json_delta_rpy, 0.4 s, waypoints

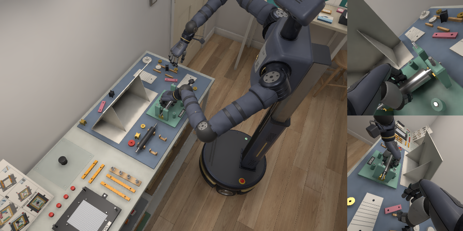R 541 -119 170, 0 0 -100, 50 87 0, 34, tips 15 22 124, 21 71 126, 4 72 126, -12 72 122, -28 74 110. L 535 116 57, 0 1 -100, -96 29 0, 22, tips 16 -28 124, 22 -64 125, 4 -65 125, -12 -66 122, -27 -65 109. Base. Camera 325 973 1194, 12 -56 -82, -97 -25 4

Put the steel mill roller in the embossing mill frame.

{"right": {"position": {"x": -1.0, "y": -0.1, "z": 0.6}, "thumb": {"thumb_x": 0.1, "thumb_y": -0.1, "thumb_z": 0.0}, "index": {"index_x": 0.0, "index_y": 0.1, "index_z": 0.0}, "middle": {"middle_x": 0.0, "middle_y": 0.1, "middle_z": 0.0}, "ring": {"ring_x": 0.0, "ring_y": -0.1, "ring_z": 0.0}, "little": {"little_x": 0.1, "little_y": -0.1, "little_z": 0.0}}, "left": {"position": {"x": -1.3, "y": -0.2, "z": -4.0}, "rotation": {"roll": 0.0, "pitch": -0.1, "yaw": 0.0}, "grip": 0.07, "thumb": {"thumb_x": -1.2, "thumb_y": -32.1, "thumb_z": -13.0}, "index": {"index_x": -1.2, "index_y": 19.5, "index_z": -7.5}, "middle": {"middle_x": 0.4, "middle_y": 8.1, "middle_z": -2.9}, "ring": {"ring_x": 0.5, "ring_y": 5.2, "ring_z": -1.6}, "little": {"little_x": 0.3, "little_y": 1.2, "little_z": -0.2}}}
